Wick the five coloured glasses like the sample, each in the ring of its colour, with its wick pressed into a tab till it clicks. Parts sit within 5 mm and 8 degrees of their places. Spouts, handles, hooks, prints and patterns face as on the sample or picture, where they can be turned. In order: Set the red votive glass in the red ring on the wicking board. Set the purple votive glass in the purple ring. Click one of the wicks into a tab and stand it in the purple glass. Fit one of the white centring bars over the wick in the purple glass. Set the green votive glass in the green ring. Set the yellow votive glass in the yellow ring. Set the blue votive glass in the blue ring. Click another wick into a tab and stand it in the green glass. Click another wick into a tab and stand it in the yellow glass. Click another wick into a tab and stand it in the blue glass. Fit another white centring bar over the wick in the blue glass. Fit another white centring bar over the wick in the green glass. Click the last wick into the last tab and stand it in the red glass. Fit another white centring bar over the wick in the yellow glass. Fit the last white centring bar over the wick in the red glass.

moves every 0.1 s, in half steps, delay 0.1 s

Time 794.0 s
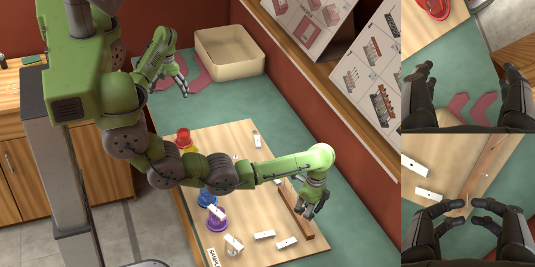C540 R581801502500600500568500573008t518488630i518512631m482512630r482487630e505739487 L459783654500600500403500523126t518574647i518426646m482426647r482574647e425739587

Rt500503500i500495500m500495500r500504500
Rt500504500i500495500m500495500r500505500
Rt500502500i500499500r500505500
Rt500501499i500497498m500498499r500502499
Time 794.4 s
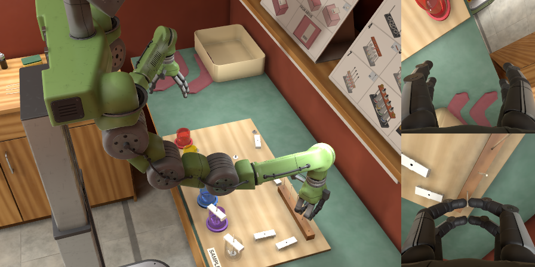C540 R581801502500600500568500573000t518491631i518507631m482506631r482492631e505739487 L459783654500600500403500523126t518574647i518426646m482426647r482574647e425739587

Rt500504496i500492494m500493495r500506495
Rt500507494i500486491m500488491r500511492
Rt500508494i500486491m500487491r500512491
Rt501508495m500487492r500513492
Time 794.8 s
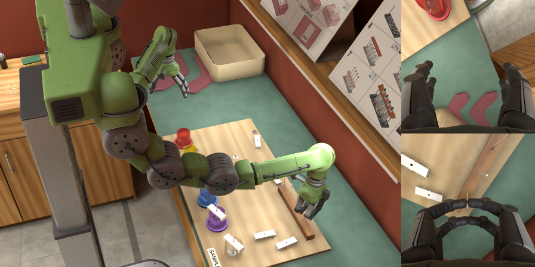C540 R581801502500600500568500573000t518492630i518506630m482505630r482493629e505739487 L459783654500600500403500523126t518574647i518426646m482426647r482574647e425739587

hold
Rr500512493
hold
hold
